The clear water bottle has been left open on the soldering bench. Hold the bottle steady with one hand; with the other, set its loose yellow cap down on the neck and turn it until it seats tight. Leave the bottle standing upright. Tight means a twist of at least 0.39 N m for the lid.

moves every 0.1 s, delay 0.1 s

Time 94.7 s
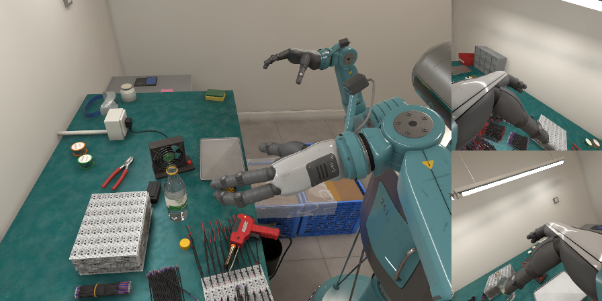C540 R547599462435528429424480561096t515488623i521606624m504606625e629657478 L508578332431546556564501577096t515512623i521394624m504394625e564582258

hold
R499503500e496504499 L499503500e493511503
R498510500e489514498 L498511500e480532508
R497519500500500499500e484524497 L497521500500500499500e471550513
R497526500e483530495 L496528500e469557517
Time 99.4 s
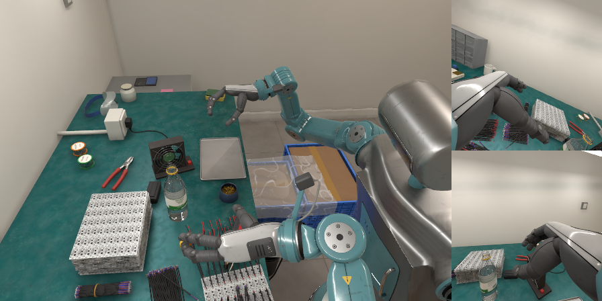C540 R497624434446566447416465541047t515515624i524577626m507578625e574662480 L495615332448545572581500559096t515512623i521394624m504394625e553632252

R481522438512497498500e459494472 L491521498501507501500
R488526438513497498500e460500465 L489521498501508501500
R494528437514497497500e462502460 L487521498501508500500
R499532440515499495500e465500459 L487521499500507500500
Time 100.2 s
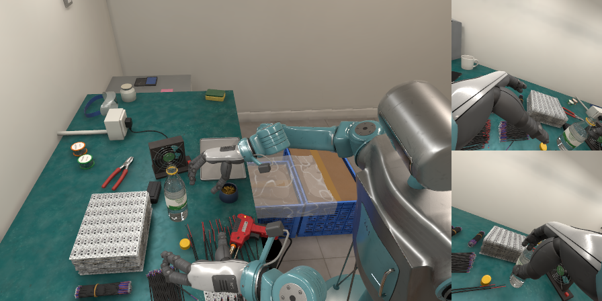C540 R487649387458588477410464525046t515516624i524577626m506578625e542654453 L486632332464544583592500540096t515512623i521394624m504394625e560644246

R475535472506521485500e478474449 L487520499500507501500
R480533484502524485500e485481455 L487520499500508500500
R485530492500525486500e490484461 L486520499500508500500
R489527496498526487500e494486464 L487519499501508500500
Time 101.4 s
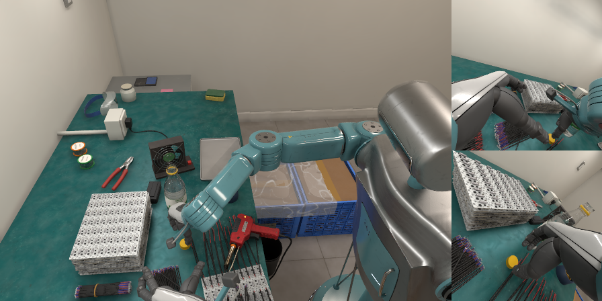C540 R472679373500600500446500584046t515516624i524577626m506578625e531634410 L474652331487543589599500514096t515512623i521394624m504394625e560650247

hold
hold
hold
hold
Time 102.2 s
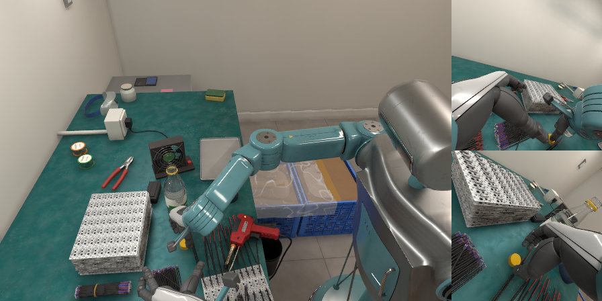C540 R472683373500600500446500584046t515516624i524577626m506578625e531634410 L474652331487543589599501514096t515512623i521394624m504394625e560650247

R501521500
R501513500
R500506499
hold
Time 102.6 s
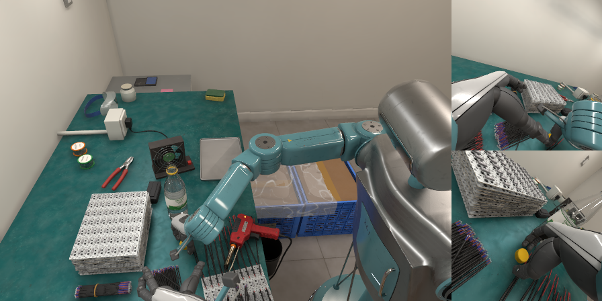C540 R473692374500600500446500584046t515516624i524577626m506578625e531638410 L474652331487543589599500514096t515512623i521394624m504394625e560650247

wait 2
Rt500505500i500494500m500494500 Lt500496501i500505501m500505500
R500501500t500511500i500488500m500489500
Rt500512500i500488500m500488500 Lm500505500
Rt500506500i500494500m500494500 Lt500495501i500502501m500501500
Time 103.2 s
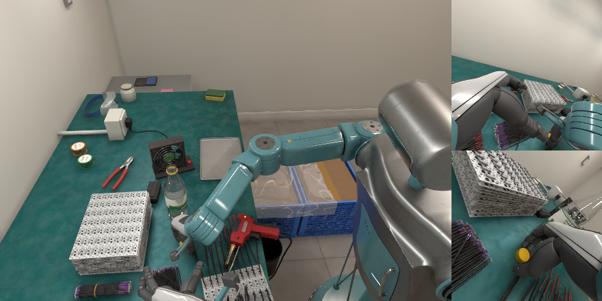C540 R473692373500600500446500584041t515518624i524574626m506575625e531638410 L474652331487543589599500514096t515510624i521397625m504396625e560650247

Rt500501500i500497500m500496500 Lt500499500i500501500m500501500
Rt500507498i499495498m500496498
Rt501516495i499491497m500493497 Lt500501500
Rt502520494i499491497m499492496 Li500499500
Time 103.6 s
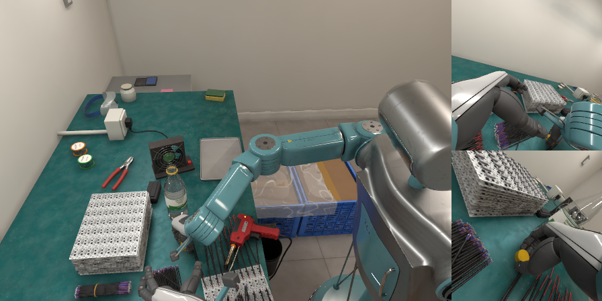C540 R473693373500600500446500584027t515524625i524566626m506567626e531638410 L474652331487543589599501514091t515506624i521401626m504399625e560650247

Rt501518495 Li500499500
R500498501t501518495i498491498m499491497
R500490501m500491497
R500479501500498501500
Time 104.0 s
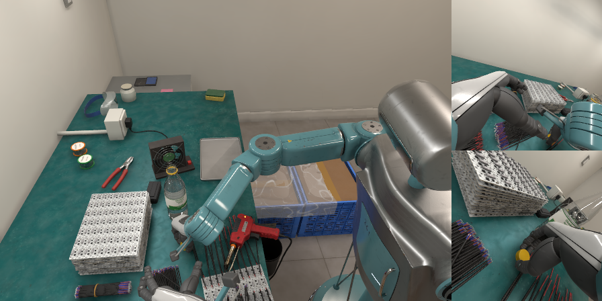C540 R473693373500600500446500584024t516527624i524564625m506566625e531638410 L474652331487543589599500514093t515507624i521400626m504399625e560650247

R500461502501492503500
R500446504501486505500t501517495m500492497 L500500502
R499441506501480507500t501516496i499492498 L499502509502500501500
R499444507502475508500t501515496 L498505518504500501500
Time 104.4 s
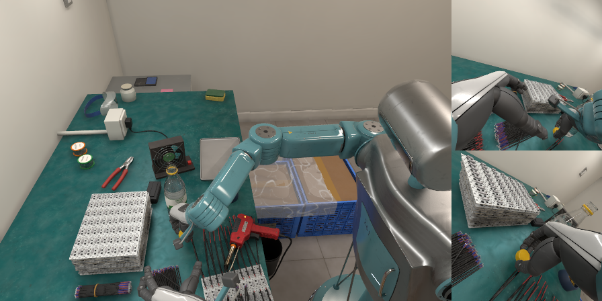C540 R473678374496600501437497578024t516527624i524564625m506566625e530630416 L474652331487543590599501514092t515507625i521400625m504399625e560650247

R499448508502473508500m500493498 L495509528507500501500
R499449508502473508500i499493498 L494510536509500501500
R498450509502474509500t500514497 L494511541509500501500
R498451509502474509500 L494512541509500501500
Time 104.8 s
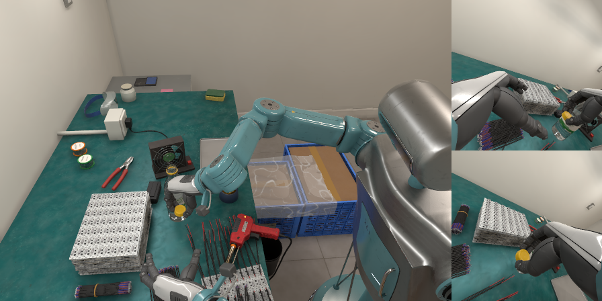C540 R472658377485599500417488554024t515526624i524564626m506566625e533618431 L473654340486536592599501514092t515507625i521400625m504399625e556656254

R497455511502473507500t500513497 L494512541509500502500
R496461514502472504500t501513497i499494498m500494498 L493511541509499502500
R493473520503473499500t501512497 L493512541509499502500
R490485525505473494500t501511497i499495498 L493512541510500501500
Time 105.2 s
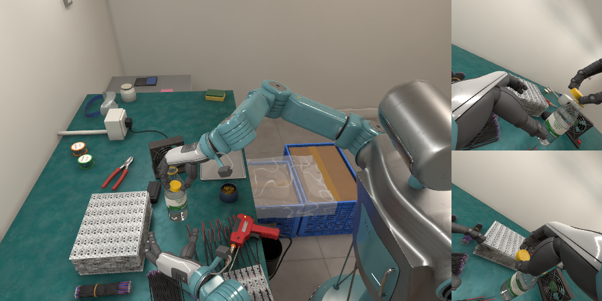C540 R470636382475597495404476513024t515526624i524564625m506566625e538612446 L470659360486522597599501514092t515507625i521400625m504399625e552666269

R487497529506474490500 L494512541510500501500
R487505531506476489500i499495499 L494511540509499501500
R488508529506479489500t502514497i499494499 L494510536508499501500
R490506523505482491500t502515496i499493498m500493497 L495508530507500501500
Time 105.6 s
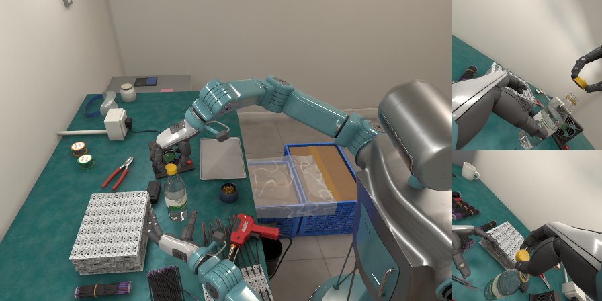C540 R466633393489599495404488476024t515526624i524564625m506566625e541614453 L467663377486508599599501514092t515507625i521400625m504399625e552674286

R493505515504487494500 L497506520505500501500
R496503510503492496500 L498504513503500501500
R499501505502496498500m499493498
L499500502
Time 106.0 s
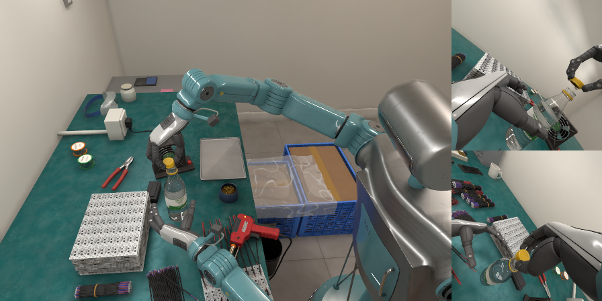C540 R464636401500600499410499457024t515526624i524564625m507566625e540614451 L466666386486500599599501514092t515507625i521400625m504399625e551675296

R500500500
hold
hold
R501502500 L499500512t500496500i500505500m500505500
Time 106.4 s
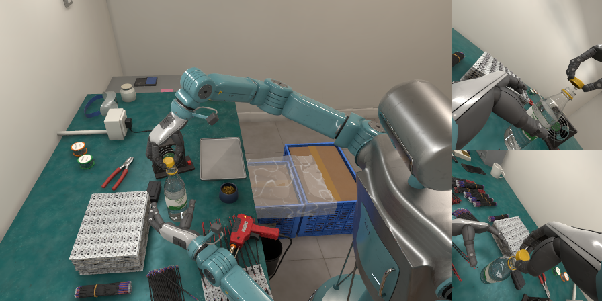C540 R464636401500600500410500456024t515526624i524564625m506566625e540614451 L466666387486500599599501514092t515507625i521400625m504399625e551675297

R502503500 L498501524
R503505502 L498501533t500496500i500504500m500505500e496493530
R503506501 L497501532t500497500i500504500m500505500e496491530
R503505501 L498501525t500496500i500504500m500505500e498492524
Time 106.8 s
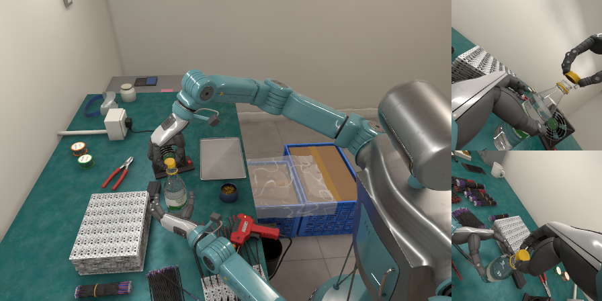C540 R464637402500600500410500456024t515526624i524564625m506566625e540615452 L465666395486500599599501514083t516503625i521405626m504404625e550673304

R502503501 L499501516i500504500m500505500e499494516
L500500507t500497500i500504500m500505500e500497507
Lt499497500i500504500m500505500e500499502
L499501500t499497500i500504500m500505500
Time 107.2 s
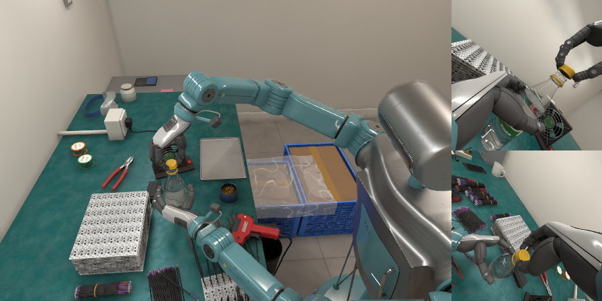C540 R465638402500600500410500456024t515526624i524564625m506566625e541616453 L465666403486500599599501514073t516498625i521410626m504411625e550671311

Lt500497500i500504500m500505500
Lt500497500i500504500m500505500
Lt500497500i500504500m500505500
Lt500497500i500504500m500505500e499499498
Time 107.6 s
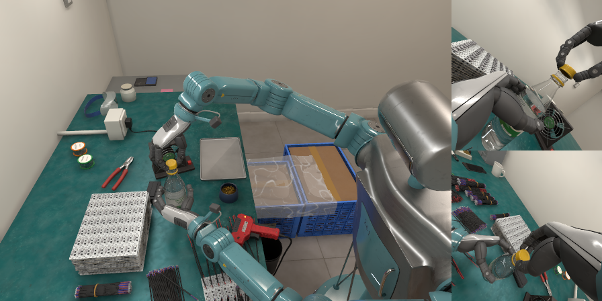C540 R465638402500600500410500456024t515526624i524564625m506566625e541616453 L465666403486500599599501514064t515495625i521415626m504416625e549670312

Lt500497500i500504500m500499500
Lt500497500i500505500
Lt500496500i500505500m500498500
L500499500t500500499i500501500m500501500
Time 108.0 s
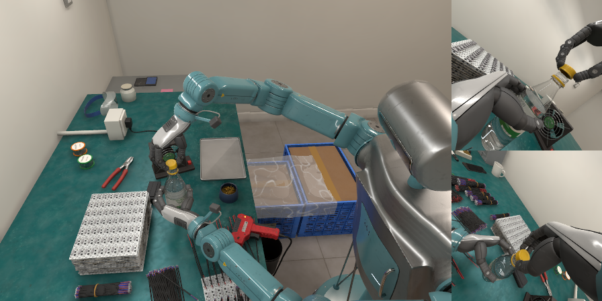C540 R465638402500600500410500456024t515526624i524564625m506566625e541616453 L465666403486500599599501514060t515493625i521419626m504416625e549670311

Lt501488499i500507499m500505499
Lt502476498i500515498m500509499
Lt502468495i500521496m500511498
Lt502470495
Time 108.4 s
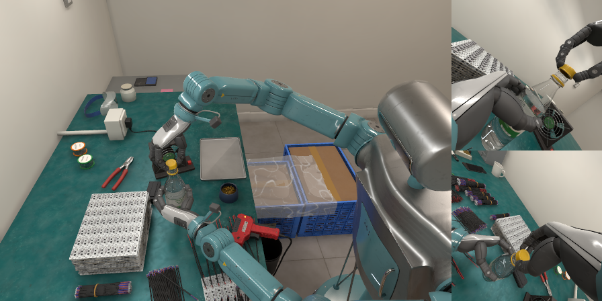C540 R465638402500600500410500456024t515526624i524564625m506566625e541616453 L464666403486500599599501514056t515490624i521420625m504419625e549670311

Lt502468493i499523495m500513497
hold
Lm500512498
hold
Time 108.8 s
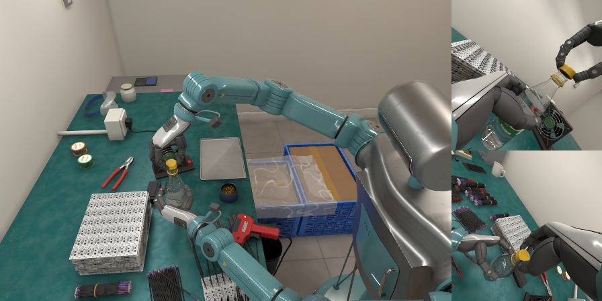C540 R465638402500600500410500456024t515526624i524564625m506566625e541616453 L464666403486500599599501514050t515487624i521423625m504422625e549670311

hold
hold
hold
R500502499
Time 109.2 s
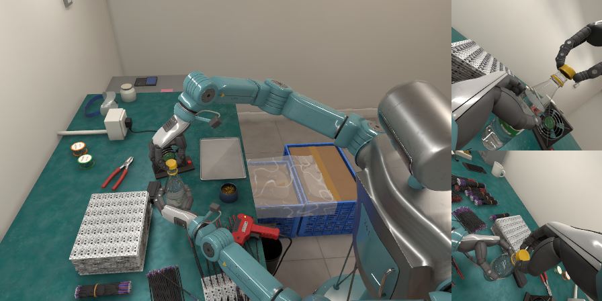C540 R465638402500600500410500456024t515526624i524564625m506566625e541616453 L464666403486500599599501514049t515486624i521423625m504422625e549670311

R500504498
R500506499
R500506500
R500505500
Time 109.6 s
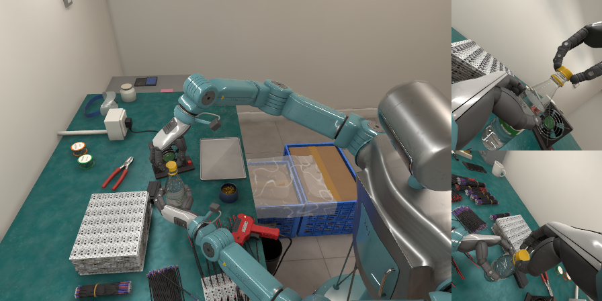C540 R465640401500600500410500456024t515526624i524564625m506566625e541617453 L464666403486500599599501514049t515486624i521423625m504422625e549670311

R500505500
R500505500
R500506500
R500500500
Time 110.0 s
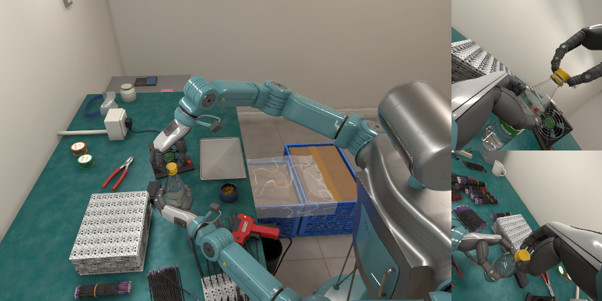C540 R465641401499600500410499456024t515527624i524564625m506566625e541618454 L465666403486500599599501514049t515486624i520423625m504422625e549670311

hold
R499500500
hold
hold
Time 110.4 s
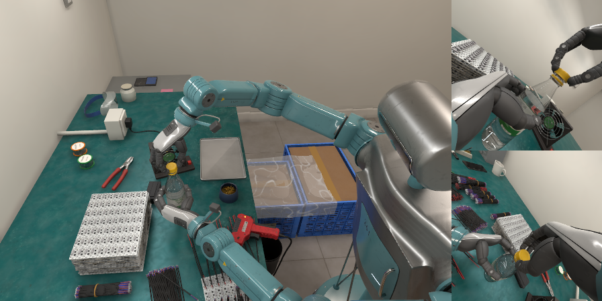C540 R465641401500600500410500456024t515527624i524564625m506566625e541617454 L465666403486500599599501514049t515486624i520423625m504422625e549670311

hold
R500500500500514500500t501515496m501492497
R499500500500529500500
R499500499500541500500m500492497
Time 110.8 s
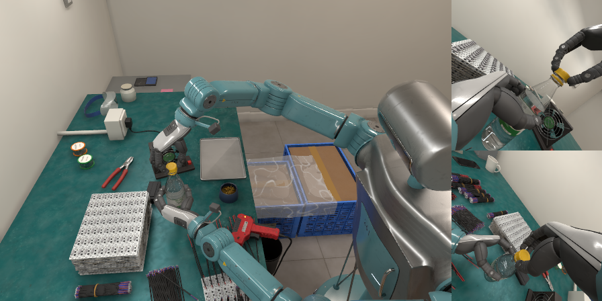C540 R465641402500600500405500468024t515527624i524564625m506566625e541617453 L465666403486500599599501514049t515486624i520423625m504422625e549670311

R499500499500547500500
R499500500500551500500
R498500500500552500500
R498500500501552500500
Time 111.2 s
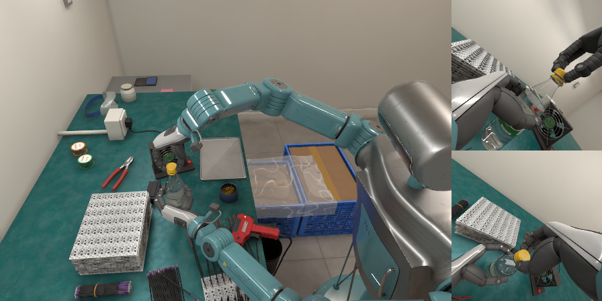C540 R465641402500600499406500534024t515526624i524564625m506566625e538612446 L465666403486500599599501514049t515486624i520423625m504422625e549670311

R499500500501551500500
R500500500501545500500
R500500500500539500500
R500500500500533500500
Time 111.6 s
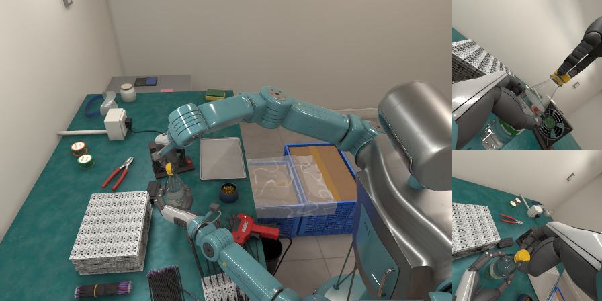C540 R464641402500600500448500586024t515526624i524564625m506566625e534609426 L464666403486500599599501514049t515486624i520423625m504422625e549670311

R500500500500520500500
hold
hold
hold
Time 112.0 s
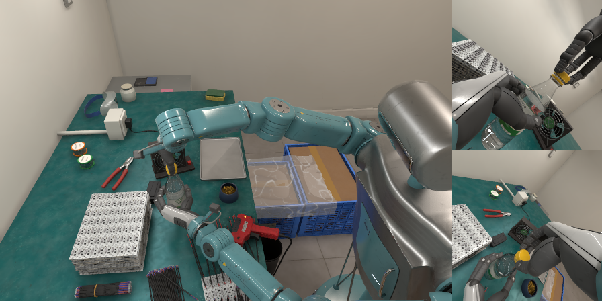C540 R464642402500600500471500596024t515527624i524564625m506566625e534610412 L464666403486500599599501514049t515486624i520423625m504422625e549670311

Rt503514496
R500499500500499500500t501507499i499497500m500496499
R500499500500498500500t499500500i500501500m500500501
R500500500500494500500t500499500m500501500
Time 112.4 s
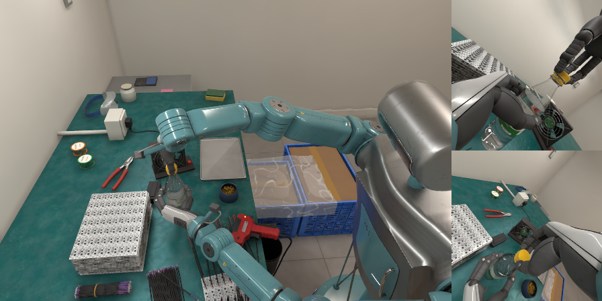C540 R464641402500600500469500595025t515526624i524564625m506567625e534610413 L464666403486500599599501514049t515486624i520423625m504422625e549670311

R501500500500490500500t500499500i500502500m500502500
R502502500500486500500t500498500i500502500m500502500
R503503500500481500500t500497500i500503500m500504500 Lt500470493
R503503500500472500500t500494500i500508500m500506500e505494540
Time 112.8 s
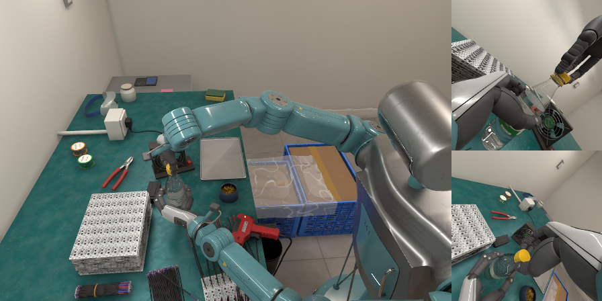C540 R464642402500600500455500589029t515524624i524566625m506569626e534609420 L465666403486500599599501514049t515486624i520423625m504422625e549670311

R502501500499463500500t500496500
R502500500499456499500
R501501499499452499500
R501501499499451500500
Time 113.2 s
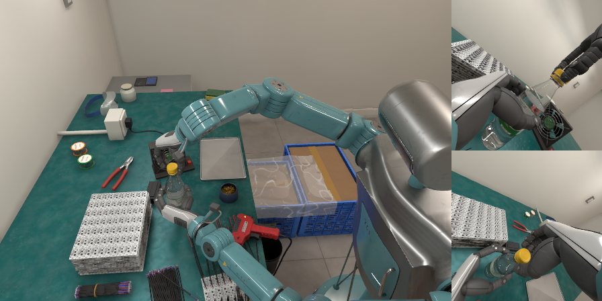C540 R465642402500600500415500552040t515519624i524574625m506574626e537608438 L465666403486500599599501514049t514486624i520423625m504422625e549670311

R501500500499451500500
R501500500500450500500
R501500500500452500500
R500500501500463500500
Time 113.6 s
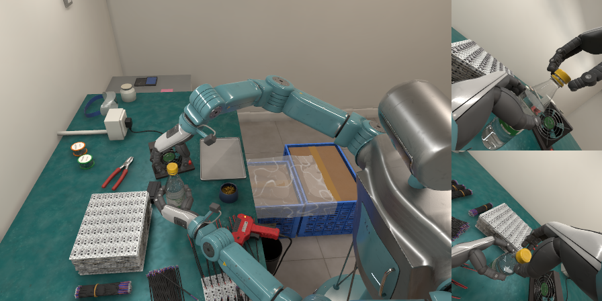C540 R466642401500600500400500492040t515519624i524574625m506574626e541613452 L464666403486500599599501514049t514486624i521423625m504422625e549670311

R500500501499476500500
R500500500500488500500
R500500500500496500500
Lt503470493
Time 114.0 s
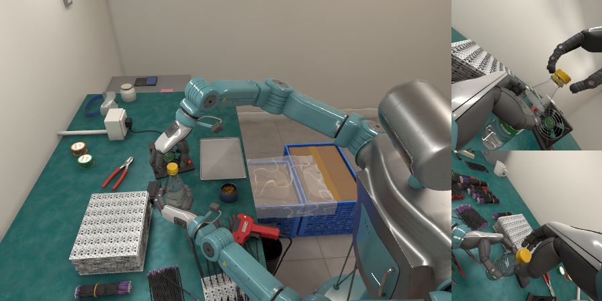C540 R466642402500600500411500455040t515519624i524574625m506574626e542616455 L464666403486500599599501514049t514486624i521423625m504422625e549670311

hold
hold
R498500502t500506500i500494500m500494500
R497500503i500489500m500489500
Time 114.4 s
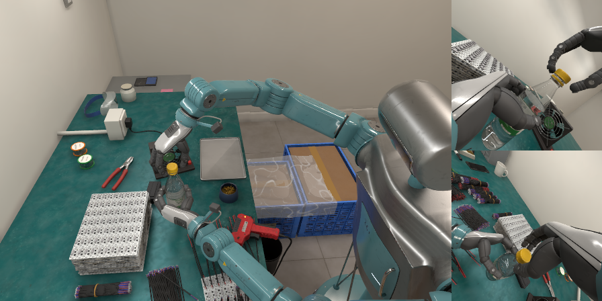C540 R466642402500600500411500454040t515519624i524574625m506574626e542616455 L464666403486500599599501514049t515486624i521423625m504422625e549670311

R497500502500501500500i500495500m500494500
R499500501500502500500t500504500i500494500m500494500
R500500501500503500500t501504499i499497499m500497499
R500500501500507500500t502515496i499492498m500492497
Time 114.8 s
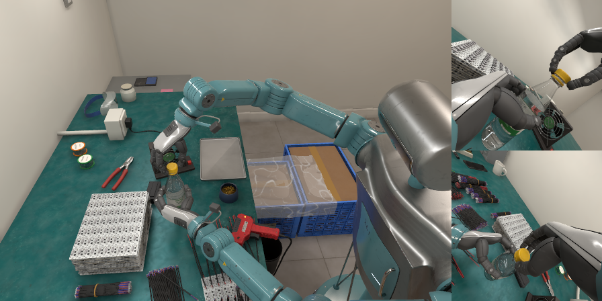C540 R465642402500600500410500456027t515524625i524566626m506566626e542616455 L465666403486500599599501514049t515486624i521423625m504422625e549670311

R500500500500517500500t503525492i498488496m500488494
R500500499500529500500i498488496
R501500499501542500500i498487496m499488495
R501500500501551500500i498488497
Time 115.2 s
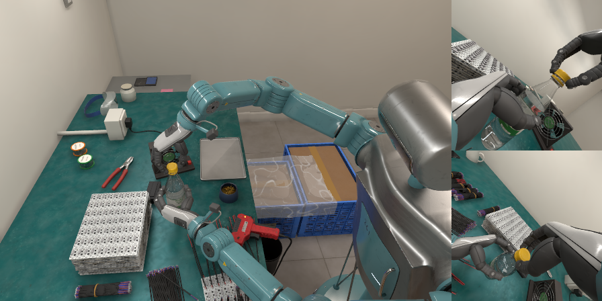C540 R465642402500600500403500478024t515526624i524565625m507565625e542615454 L464666403486500599599501514049t515486624i521423625m504422625e549670311

R500499499500555500500t503522493m499489496
R500500499500556500500t503521494i498489497
R500500499500556500500t503520495i498490497m500490497
R501499499501554500500t503518495m500491497
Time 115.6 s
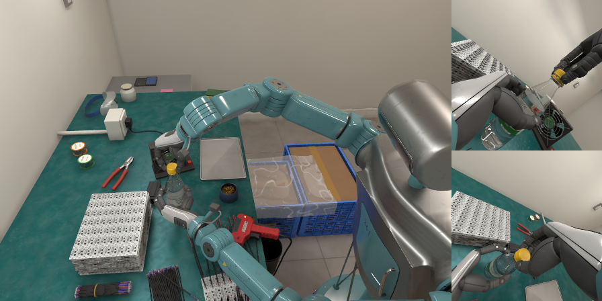C540 R465643402500600500414501550023t514526624i524565625m506565625e537609441 L464666403486500599599501514049t515486624i521423625m504422625e549670311

R501499499501544500500t503517496i498491498
R501500499500532500500t503515496i498492498m500492497
R500500500500525500500t503514496i499493498m500493497
R500500500500523500500t502513497
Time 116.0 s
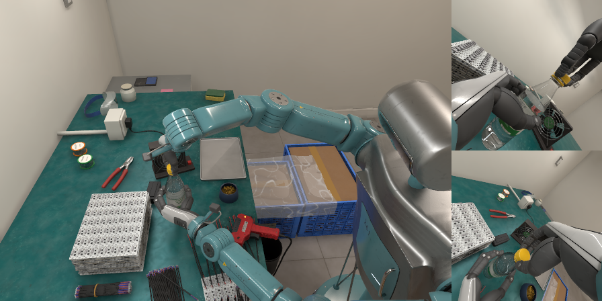C540 R465643402500600499464501593024t514526624i524565626m506565626e534609421 L465666403486500599599501514049t515486624i521423625m504422625e549670311

R500500499501520500500t502512497i499494498m500494498
R501499499500511500500
Rt503513497m499493498
R500500501
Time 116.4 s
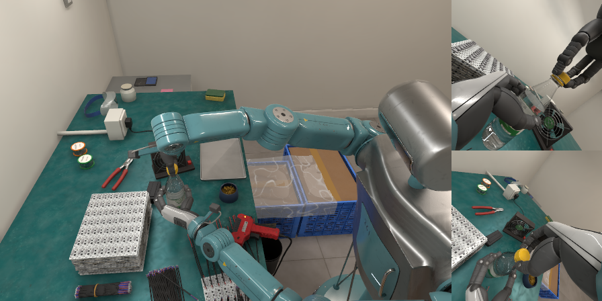C540 R465643402500600500486500599025t514526624i524565625m507565626e535611405 L464666403486500599599501514049t515486624i521423625m504422625e549670311

hold
Rt502512497m500494497
Rt501505499i500497499m500498499
R500500500500498500500t500499500i500501500m500501500
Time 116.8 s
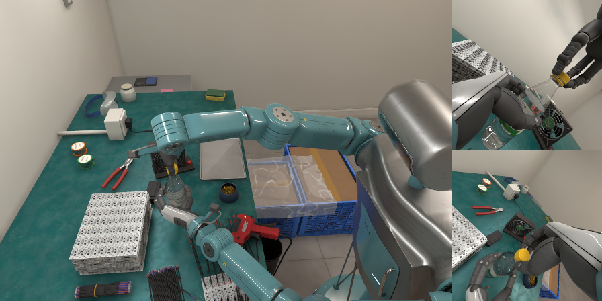C540 R465643402500600500486500599024t515526624i524565625m506565626e535611405 L464666403486500599599501514049t515486624i521423625m504422625e549670311

R500499500500495500500t500499500m500501500
R500500500500491500500t500498500i500502500m500502500
R500500500500487500500t500498500i500502500m500502500
R501500500500482500500t500496500i500505500m500505500
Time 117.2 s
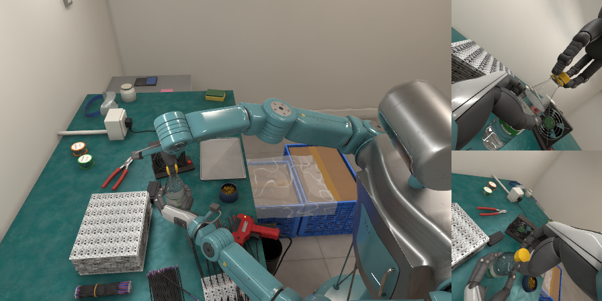C540 R465643402500600500479500598028t515524624i524567625m506567626e534610410 L464666403486500599599501514049t515486624i521423625m504422625e549670311

R501500500500474500500t500495500i500507500m500508500
R500500500500465500500t500497500m500506500
R500500500499459499500
R500500500499457499500i499501500
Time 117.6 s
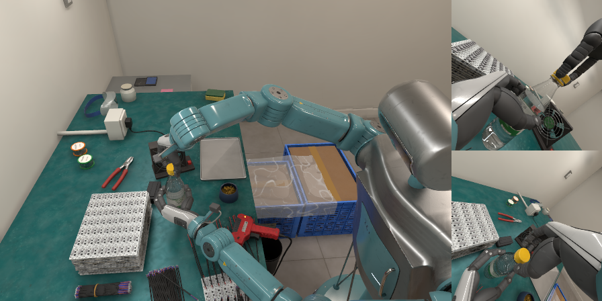C540 R465643402500600501445499584040t515519624i524573625m506574626e535608427 L465666403486500599599501514049t515486624i521423625m504422625e549670311

R500500500499457500500
R500500500499457500500
R500500500500457500500
R500500500500457500500
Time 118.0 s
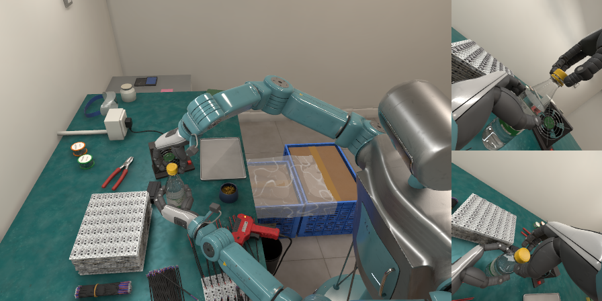C540 R465642402500600500404500529041t515519624i524574625m506575626e539610445 L465666403486500599599501514049t515486624i521423625m504422625e549670311

R500501500500457499500
R500500500500457499500
R500500500499465500500
R500500500499475500500
